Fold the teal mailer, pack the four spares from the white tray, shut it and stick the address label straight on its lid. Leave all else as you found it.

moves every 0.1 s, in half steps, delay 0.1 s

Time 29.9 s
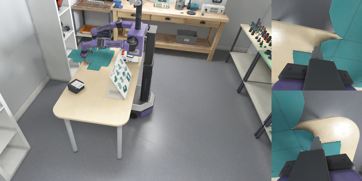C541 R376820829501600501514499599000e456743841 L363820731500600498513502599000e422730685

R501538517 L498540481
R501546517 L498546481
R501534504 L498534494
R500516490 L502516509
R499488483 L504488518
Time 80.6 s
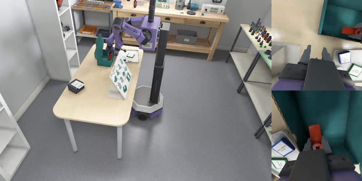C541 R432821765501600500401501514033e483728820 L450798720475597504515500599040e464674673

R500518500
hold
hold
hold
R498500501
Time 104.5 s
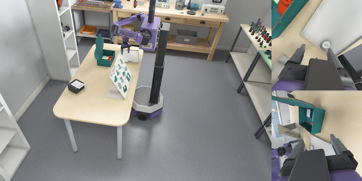C541 R438788818488561422475574562091e522725865 L485799758500600500589500546077e457697694

L576536517502534499500
R500500500
hold
hold
hold
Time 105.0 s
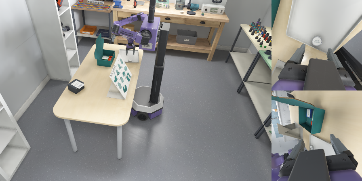C541 R438788818488561422475574562091e522725865 L494804760500600500595500532077e459701701

hold
L504536502500500500494
L505574504
L506604505e507572535
L505606504e511580530
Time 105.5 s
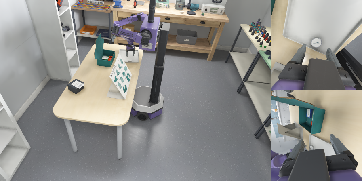C541 R438788818488562422475574562091e523725865 L495813760500600500595500532071e459707704

L501586502e508568517
L502560499
hold
L502514499
hold
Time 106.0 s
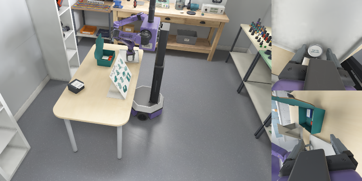C541 R438788818488562422475574562091e522725865 L495825761500600500595500532071e460716706

hold
hold
L500500500500500500469
hold
hold
hold
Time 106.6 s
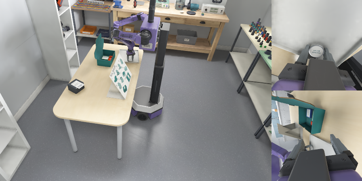C541 R438788818488561422475574562091e522725865 L495825761500600500595500532050e460716706

L500498500
L500492500
L496480498500496500500
L483452491500484500500
Re500502500 L464428483500470500500e484442459
L438422472500458500500e479436438
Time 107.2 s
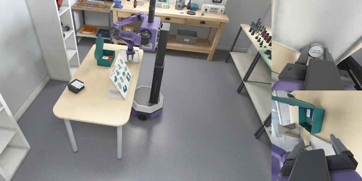C541 R438788818488561422475574562091e522725865 L493819760500600501592500539049e459711704

L416434461500454500500e481444426
L399452455500452500500e483454419
L392464452499452498500e486464417
L389470452497452500500e491472423
L389470455498452501500e495476428
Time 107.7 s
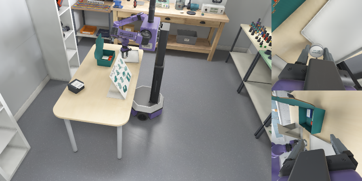C541 R438788818488561422475574562091e523725865 L474809751501600500575499567049e455701688

L388464460498452501500
L389456465500450500500
L390454469500450500500
L388454473500452500500e505478461
L385464476500452500500e503492468
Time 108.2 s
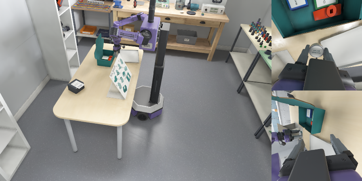C541 R438788818488561422475574562091e522725865 L451801744500600500547500588049e456696677

L382476475500452500500e500506477
L384494474500452500500e497518490
L392510475500454500500e496524501
L424514483500468503500e496520505
L457510490500482503500
